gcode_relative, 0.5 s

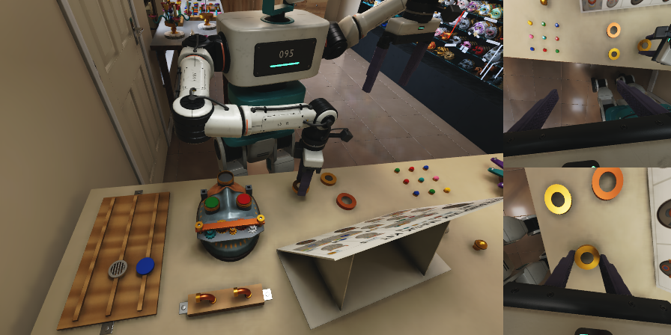R 398 -29 47, 0 0 -100, 89 -46 0, 53. L 330 241 314, 0 0 -100, 0 -100 0, 128. Base. Camera 791 -383 610, -65 29 -70, 38 93 4

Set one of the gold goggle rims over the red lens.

T1 G91 G1 X5.5 Y-51.9 Z46.5 A-0.1 B0.3 C38.0 S47.5
